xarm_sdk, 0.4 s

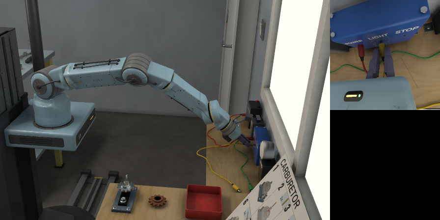R 862 -60 58, 77 0 -64, -1 -100 -1, 11. Base. Camera 663 -1410 799, -8 91 -42, 99 10 2
arm.set_servo_cartesian([862.4, -59.8, 58.2, -179.2, -50.3, -1.3])
arm.set_gripper_position(132)
base.move(0.0, 0.0, 0.0)

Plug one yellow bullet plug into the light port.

arm.set_servo_cartesian([875.1, -59.5, 59.2, -179.3, -50.5, -1.3])
arm.set_gripper_position(0)
